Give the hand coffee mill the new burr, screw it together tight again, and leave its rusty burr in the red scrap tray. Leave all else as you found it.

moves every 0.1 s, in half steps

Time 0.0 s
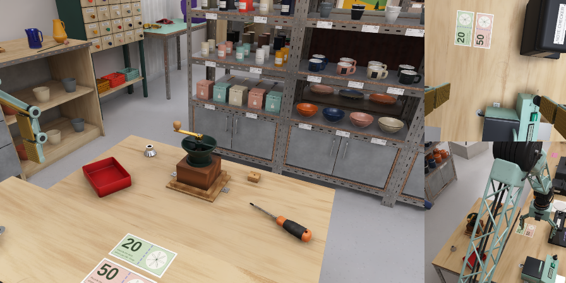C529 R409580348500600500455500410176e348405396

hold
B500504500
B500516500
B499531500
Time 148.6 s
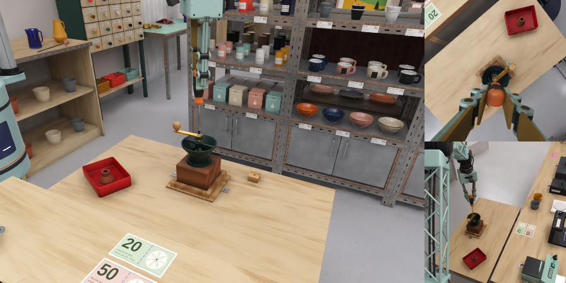C529 R491566456500600500478500598031e395415469

R501492498
R500488500498486499500
R500490500498448499500
R499498502500426500500
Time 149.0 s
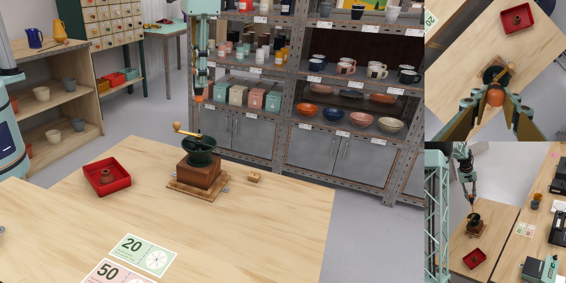C529 R491565456500600500479500598031e394414469

R499500502500420500500
R499500502500420500500
R499500502500420500500
R499500502500420500500
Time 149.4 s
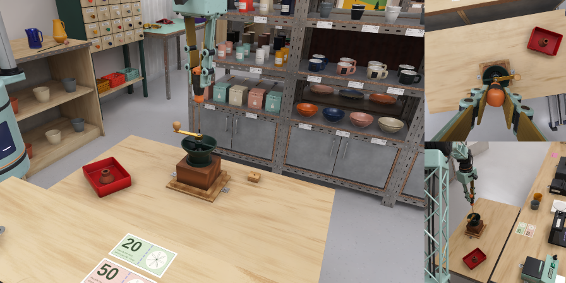C529 R491565457500600500426501567031e394414469

R499500502500422500500
R499500502500422500500
R500500500499422502500
R500498500499422502500
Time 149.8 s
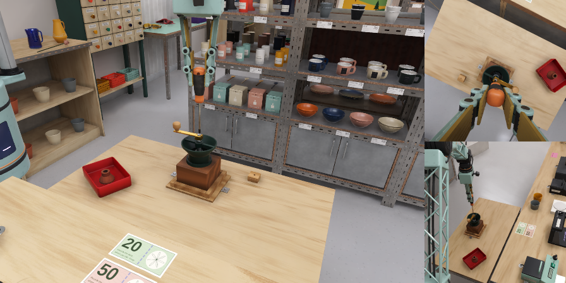C529 R491565457500600500400500505031e394414469

R498500499500422500500
R498500501500422500500
R498500499500422500500
R500498500500422500500
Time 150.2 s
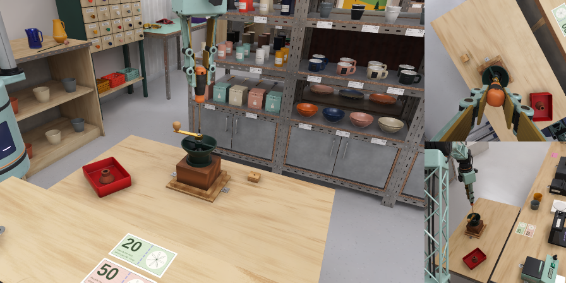C529 R491565457500600500415500448031e394414470

R498500499500422500500
R498500499500424500500
R498500499500422500500
R498498499500422500500
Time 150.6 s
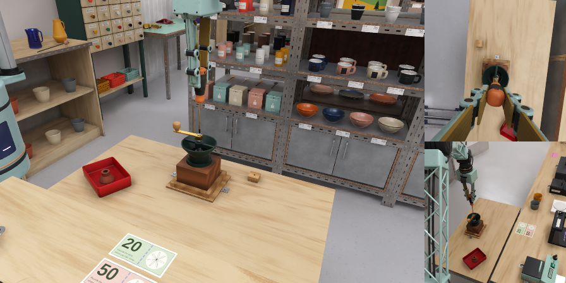C529 R491565457500600500459500409031e394414469

R500498500500422500500
R501500498500424500500
R501510498499450502500
R500518500
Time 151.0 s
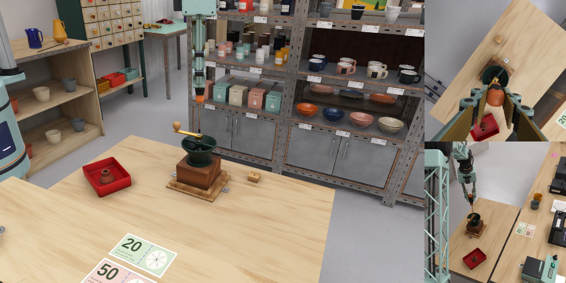C529 R490566457500600500510500400031e394414469

R500516500500524500500
R499510502501560498500
R499510502500576500500
R502510501500580500500
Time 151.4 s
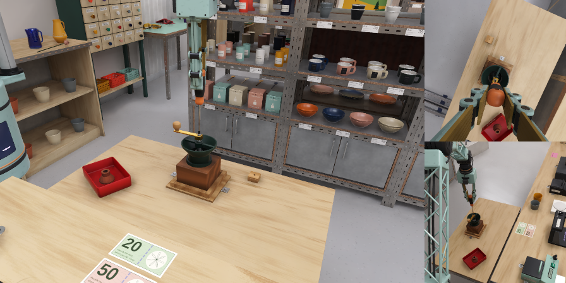C529 R490567457500600500482500402031e395414469

R502510501500580500500
R502510501501580498500
R502510501500580500500
R502510501500582500500
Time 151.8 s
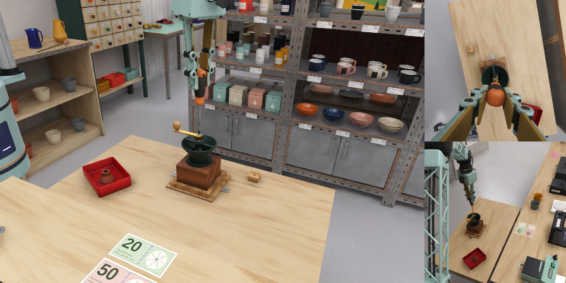C529 R491567457499600500424499435031e395415469

R502510501501582498500
R502510501501580498500
R502510501501580498500
R502510499501580498500
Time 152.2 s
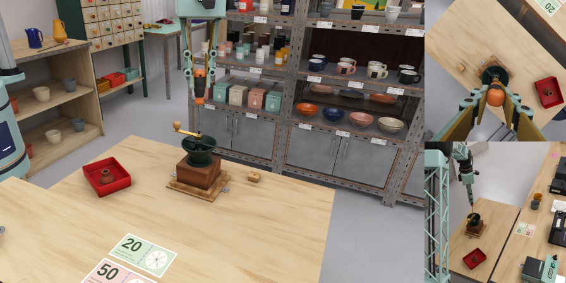C529 R491567457499600500401499490031e396415469

R502510499501582498500
R502510499499582498500
R502510499499582498500
R501510498499582498500
